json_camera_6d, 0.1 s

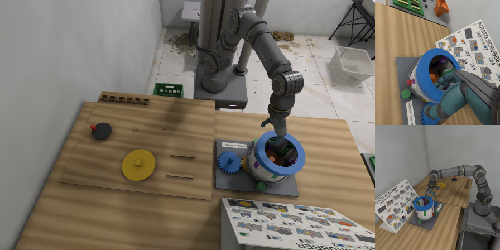R 290 28 681, -21 27 94, 39 91 -17, 44, tips 13 11 104, 20 67 105, 6 68 105. Base. Camera 1621, 0 -53 -85
{"arm": {"position": [0.290, 0.028, 0.681], "rotation": [0.899, -0.327, 0.292, 0.385, 0.907, -0.172], "gripper": 0.044, "thumb": [0.013, 0.011, 0.104], "index": [0.020, 0.067, 0.105], "middle": [0.006, 0.068, 0.105]}, "base": [0.000, 0.000, 0.000]}

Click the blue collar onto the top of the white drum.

{"arm": {"position": [0.291, 0.029, 0.681], "rotation": [0.899, -0.326, 0.291, 0.384, 0.908, -0.170], "gripper": 0.042, "thumb": [0.013, 0.011, 0.104], "index": [0.020, 0.066, 0.105], "middle": [0.005, 0.065, 0.105]}, "base": [0.000, 0.000, 0.000]}
